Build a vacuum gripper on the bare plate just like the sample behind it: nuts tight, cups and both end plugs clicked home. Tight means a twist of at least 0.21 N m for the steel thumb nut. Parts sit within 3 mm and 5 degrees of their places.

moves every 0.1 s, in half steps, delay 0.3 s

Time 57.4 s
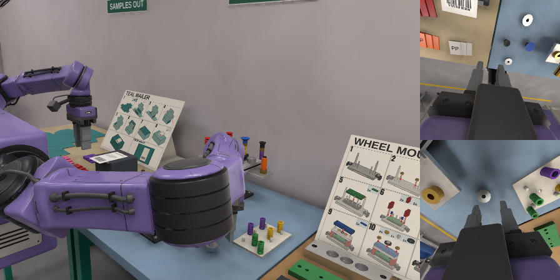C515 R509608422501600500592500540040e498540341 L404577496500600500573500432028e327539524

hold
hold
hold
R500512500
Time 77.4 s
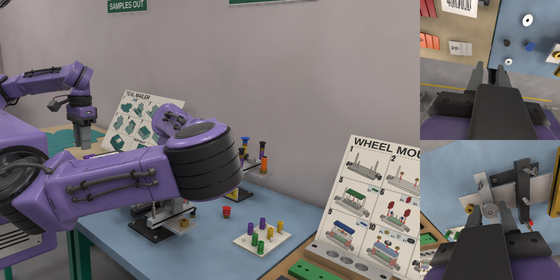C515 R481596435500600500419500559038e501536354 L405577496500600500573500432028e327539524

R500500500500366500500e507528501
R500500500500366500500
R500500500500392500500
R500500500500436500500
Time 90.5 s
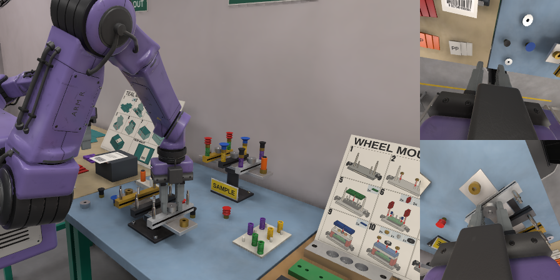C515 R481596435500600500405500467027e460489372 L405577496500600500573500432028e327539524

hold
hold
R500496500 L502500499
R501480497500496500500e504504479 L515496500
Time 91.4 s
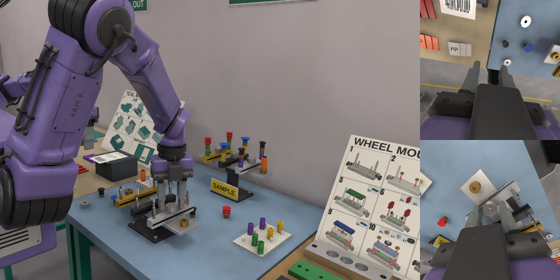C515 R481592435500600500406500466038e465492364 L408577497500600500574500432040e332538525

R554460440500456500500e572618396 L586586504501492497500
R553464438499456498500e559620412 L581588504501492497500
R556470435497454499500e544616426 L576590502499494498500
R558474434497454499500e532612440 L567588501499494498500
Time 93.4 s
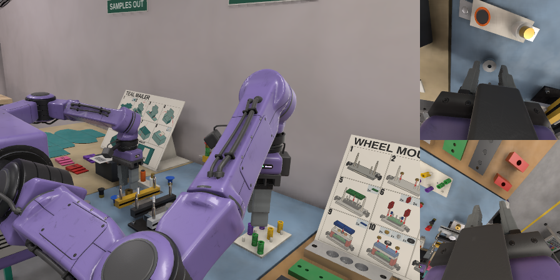C515 R527572382500600501506501400038e486559320 L439611498500600500580500440040e360552527

hold
R498502501
hold
hold
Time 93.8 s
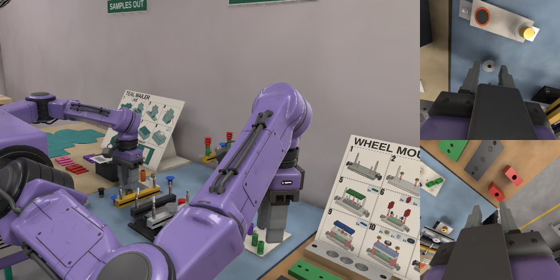C515 R530577378500600500517500402038e485561319 L439611498500600500580500440040e360552527

L500514500
L500526500
L497532499
L498526501500498500500
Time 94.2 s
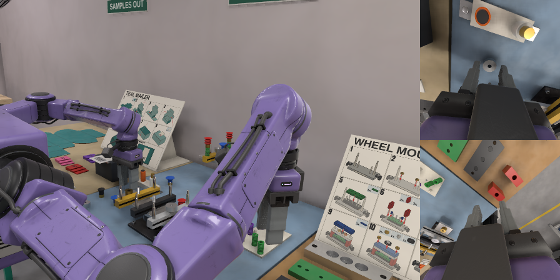C515 R530577378500600500517500402038e485561319 L439611498500600500580500440040e360552527

L497516499
hold
L500502500
hold
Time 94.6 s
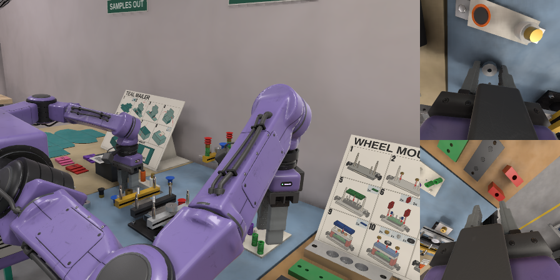C515 R530577378500600500517500402038e485561319 L438616498500600500580500440040e360554527

hold
L500500500500500500460
hold
hold
hold
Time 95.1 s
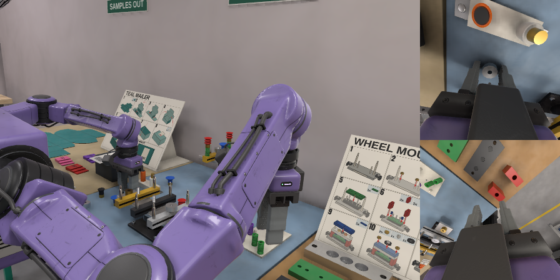C515 R530577378500600500517500402038e485561319 L438616498500600500580500440039e360554527

L502488495500496500500
L504468488500486500500
L512444470500468500500e520460492
Re499494498 L523430445500446500500e539448484
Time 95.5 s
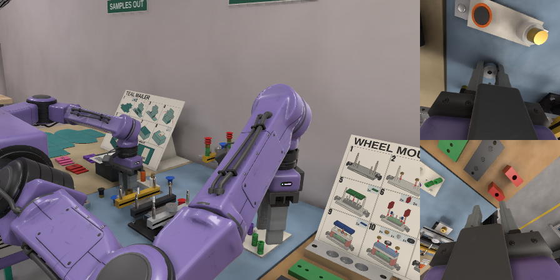C515 R530577378500600500517500402038e485561319 L438616498500600500581500441027e360554527

L532424425498430501500e558432473
L538424412498422501500e565422463
L541428404500420500500e569414451
L542434399500422500500e565398435
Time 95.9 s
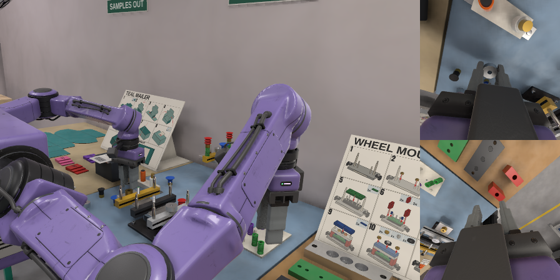C515 R530577378500600500517500402038e485561319 L442605490500600500594500466027e366545525

L541440398500422500500e559380416
L541448398500420500500e550370394
L536466412500428500500e536374380
L526492436499444498500e522398388
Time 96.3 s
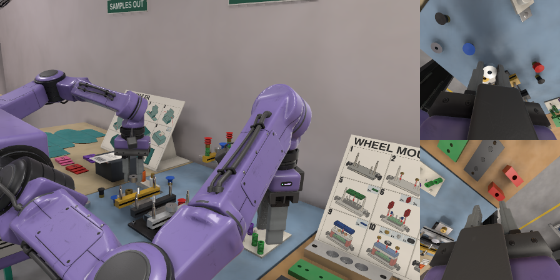C515 R530577378500600500517500402038e485560319 L450593472499600500599501514027e378527514

L516506465499464498500e510434418
Le503468458
L502502499499494498500
hold
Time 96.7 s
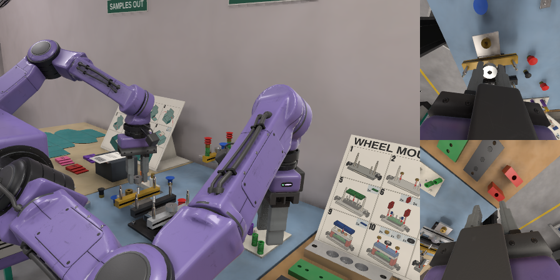C515 R530577378500600500517500402038e485560319 L455589459499600500587501550027e384508494

hold
hold
L499504498
L499508498e501496491
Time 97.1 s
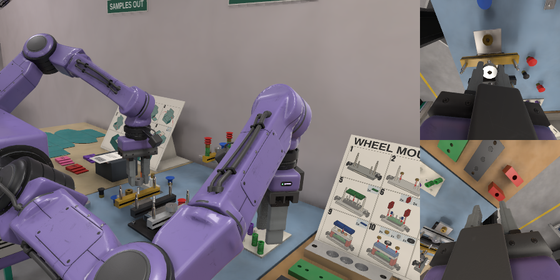C515 R530577378500600500517500402038e485560319 L455590459500600500585500552027e384507492

L497512499e501492487
L498512501e502490484
L500514500e503492486
L500514500e503494486
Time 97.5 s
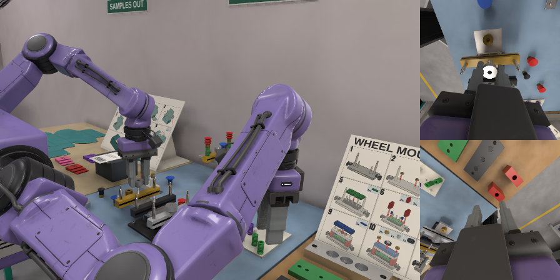C515 R530577378500600500517500402038e485561319 L455591459500600500585500552027e384506491

L500510500e503496490
hold
hold
hold
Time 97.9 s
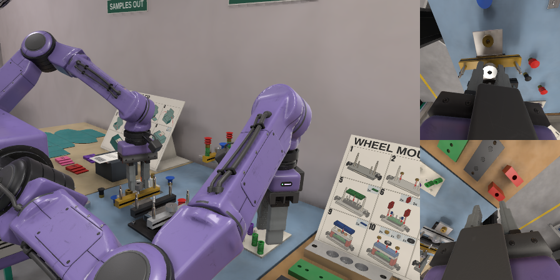C515 R530577378500600500517500402038e485561319 L455593459500600500585500552027e384505489

L500504500
L500508500e502494488
L500510500e502492484
L500508500500508500500e501490482
L499506498500546500500e501498493
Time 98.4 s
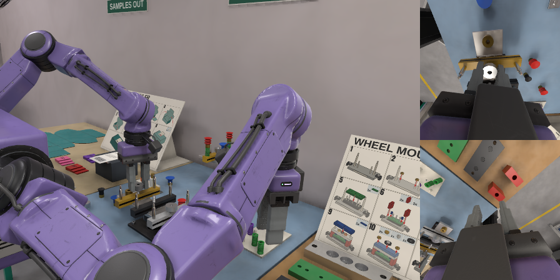C515 R530577378500600500517500402038e485560319 L455594459500600500585500552027e385505488

L499504498500590500500
L499504498498622501500
L499504498498634501500e507546560
L499504498498636501500
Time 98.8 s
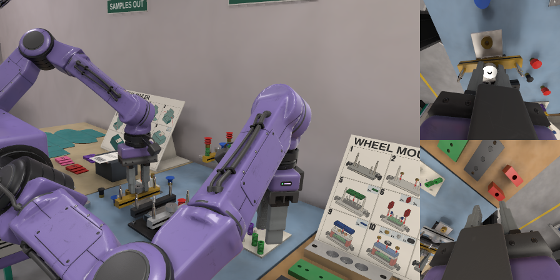C515 R530577378500600500517500402038e485561319 L455595459500600500592500538027e385504487

L499504498498636501500e509558559
L499504498498636501500
L499504498498634501500e507564551
L500504500498634501500
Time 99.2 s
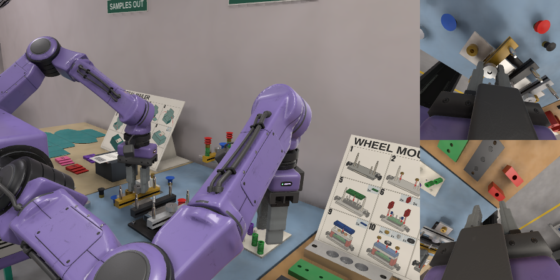C515 R530577378500600500517500402038e485560319 L455595459500600500591500459027e386512497

L500504500500636500500e510566541
L500504500500636500500
L500504500500636500500e511566532
L500504500498636501500
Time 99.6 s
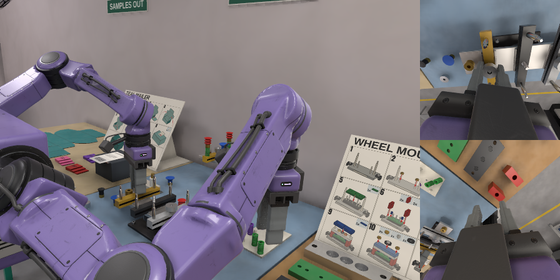C515 R530577378500600500517500402038e485561319 L455595459500600500531500405027e387522505

L500504500500636500500e510568524
L500504500500636500500
L500504500500636500500e510568515
L500504500500634500500
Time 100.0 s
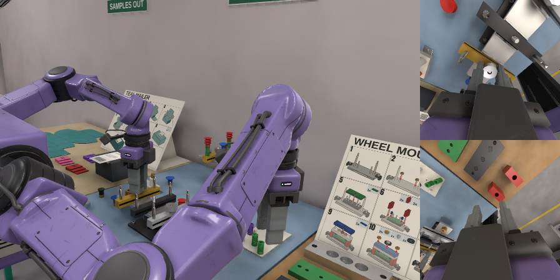C515 R530577378500600500517500402038e485560319 L455595459500600500450500413027e389533509

L500504500500634500500e510566509
L500504500500636500500
L500504500498636501500e512570502
L500504500498636501500
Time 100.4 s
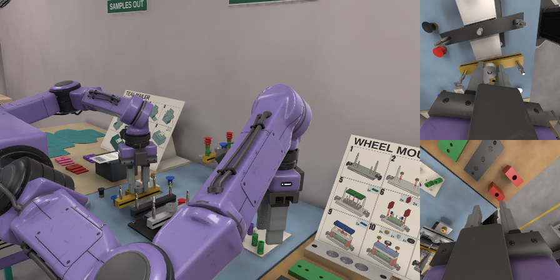C515 R530577378500600500517500402038e485561319 L455595459500600500402500479027e390544512

L500504500500636500500e512568493
L499504498500636500500
L499504498500636500500e509566490
L499504498498634501500
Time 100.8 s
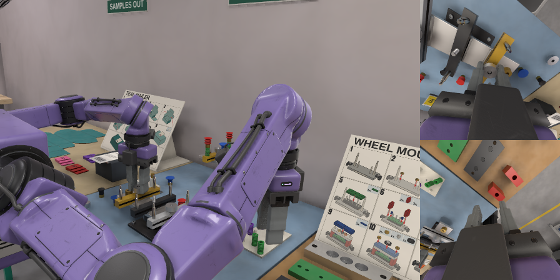C515 R530577378500600500517500402038e485560319 L455595459500600500419500558027e392555512

L499504498498634501500
L499504498498636501500e503532492
L499504498498636501500e502518495
L499504498498636501500e500502500
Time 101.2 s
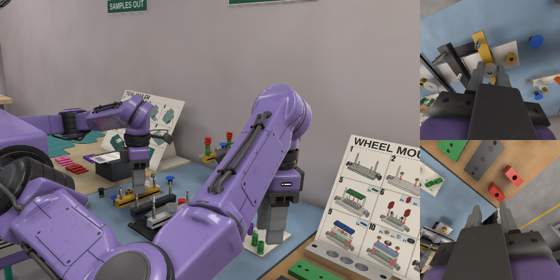C515 R530577378500600500517500402038e485561319 L455595459500600500489500599027e393564510

L499504498498628501500
L499504498498590501500
hold
hold
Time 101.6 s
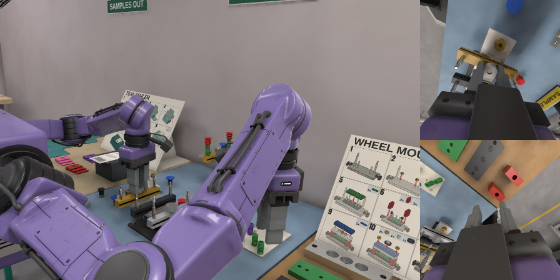C515 R530577378500600500517500402038e485561319 L455595459500600500566500575027e394566509

hold
hold
L499504498498500501511
hold
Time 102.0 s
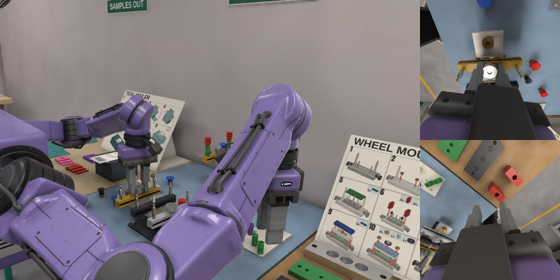C515 R530577378500600500517500402038e485561319 L455595459500600500585500553027e394568509

L500502500
L501500502500500500500
L501500502500476500500
L500500500500432500500
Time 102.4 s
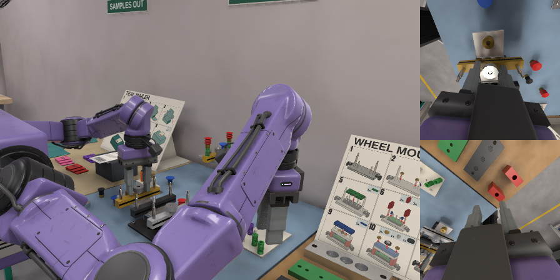C515 R530577378500600500517500402038e485561319 L455596459500600500585501553038e394568509

L498498501502392499500
L498498501500370500500e491440514
L500498500500366500500
L500498500500366500500e490444508
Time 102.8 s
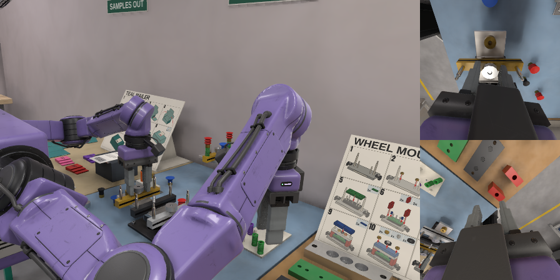C515 R530577378500600500517500402038e485561319 L455596459500600500570501572038e393563510

L501498502500366500500
L500498500500366500500e492442501
L500498500500366500500
L498498501500366500500e493442494
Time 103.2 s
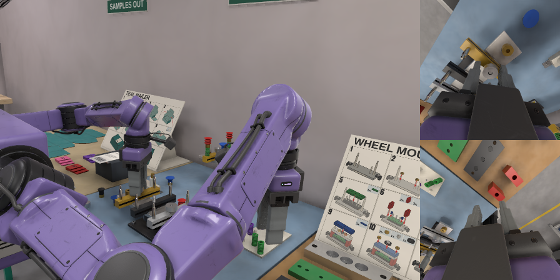C515 R530577378500600500517500402038e485560319 L455596459500600500494500600038e391552512

L499498503500366500500
L498500501500366500500e492444490
L500500500500366500500
L500500500500366500500e493444483
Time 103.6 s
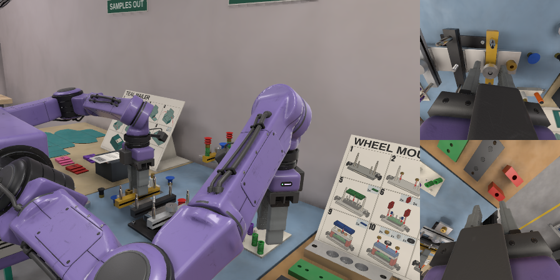C515 R530577378500600500517500402038e485561319 L455596459500600500422500562038e390541511

L500498500500366500500
L500498500500366500500e493444477
L500498500500368500500
L500500500500368500500e493446471
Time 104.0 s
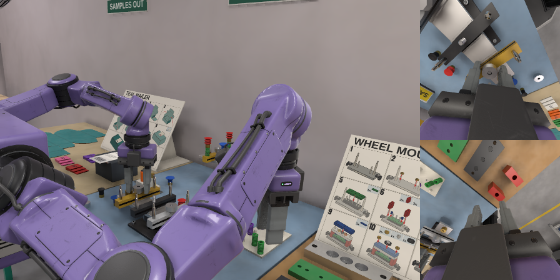C515 R530577378500600500517500402038e485560319 L455596459500600500401500484038e388531509

L498500501500366500500
L500500500500366500500e491446462
L500498500500366500500
L500498500500366500500e493448455
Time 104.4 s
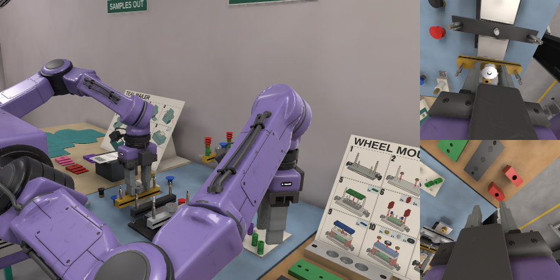C515 R530577378500600500517500402038e485560319 L455596459500600500446500416038e387520503

L500498500500366500500
L498500501500366500500e494452447
L500500500500366500500
L500500500500366500500e493458440
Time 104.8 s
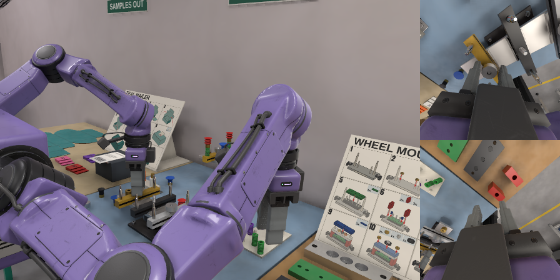C515 R530577378500600500517500402038e485560319 L455595459500600500526500404038e386510495

L500498500500368500500
L498498501500368500500
L498500501500368500500e495470429
L500500500500366500500
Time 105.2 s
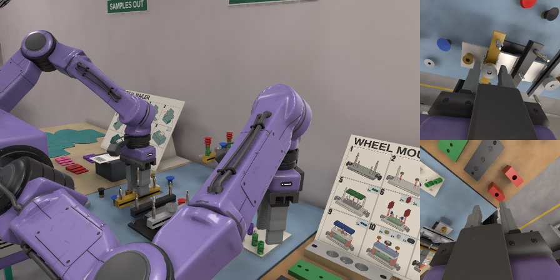C515 R530577378500600500517500402038e485560319 L455596459499600500589500455038e385502483

L500500500500390500500
L501498502502436499500
L501500502500476500500
L500500500
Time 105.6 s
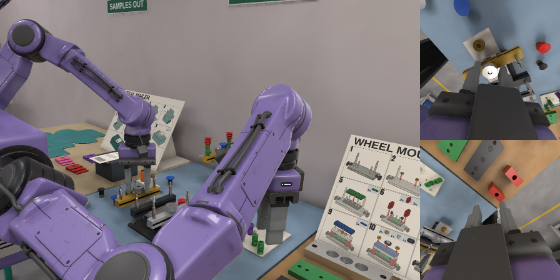C515 R530577378500600500517500402038e485561319 L455596459499600500593501536038e384497470

hold
hold
L498500501500502500462
hold
